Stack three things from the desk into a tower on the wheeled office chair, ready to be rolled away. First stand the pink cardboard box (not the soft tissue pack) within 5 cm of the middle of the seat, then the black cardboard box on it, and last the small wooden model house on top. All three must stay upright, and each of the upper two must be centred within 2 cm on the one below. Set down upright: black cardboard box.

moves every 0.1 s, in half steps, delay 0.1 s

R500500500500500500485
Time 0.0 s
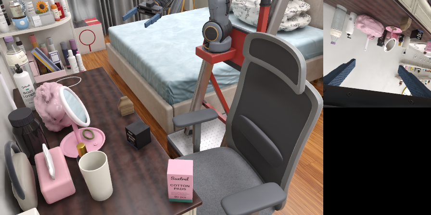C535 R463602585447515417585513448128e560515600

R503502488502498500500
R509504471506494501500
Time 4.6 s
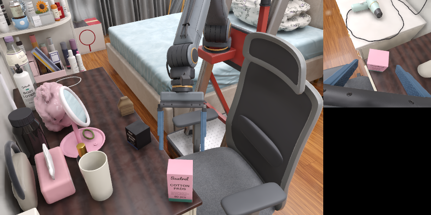C535 R512645394495583444400500510113e547541525

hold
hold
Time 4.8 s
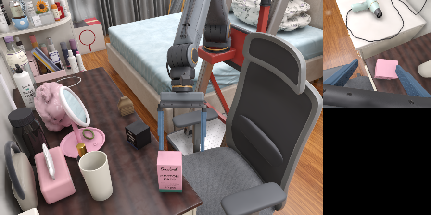C535 R512645394495583444400500510113e547541525

R475510508500498502500
R453526511
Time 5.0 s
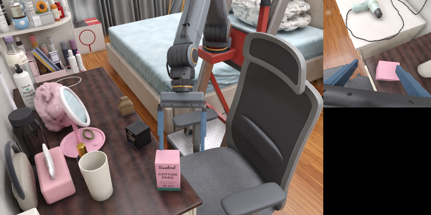C535 R511645394495583444400500509113e547542525

R445554507500496500500
R458572496
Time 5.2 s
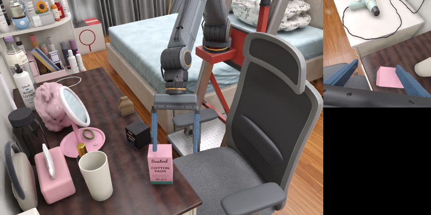C535 R506649395495583444400500509113e545542525

R473578487500498500500
R494600483
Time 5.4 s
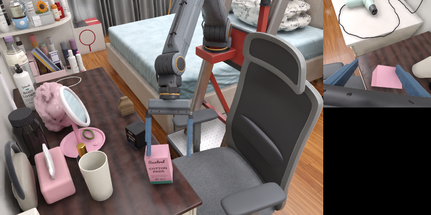C535 R501652394492581442400495507113e542546522

R506616484507498489500
R513624491512498481460
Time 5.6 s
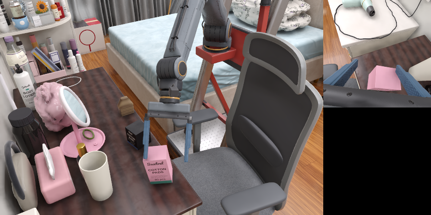C535 R499654391487578439401489507115e542548520

R498502500502500498500
hold
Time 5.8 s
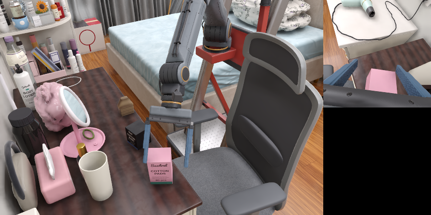C535 R500660391485579440401485505113e543548520

hold
R500516498
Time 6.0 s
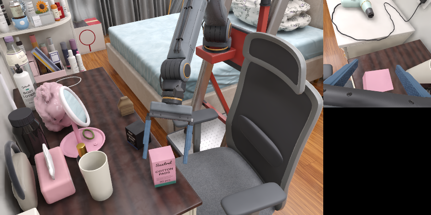C535 R499655391486578439401487507092e543547521

R504496500501502492522
R502498500
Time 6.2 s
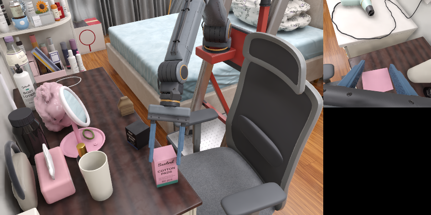C535 R499654391487579440401489507074e542547521

R502500500500500498500
hold
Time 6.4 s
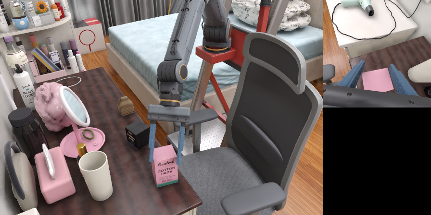C535 R499654391487579440401490507077e542548520

hold
hold
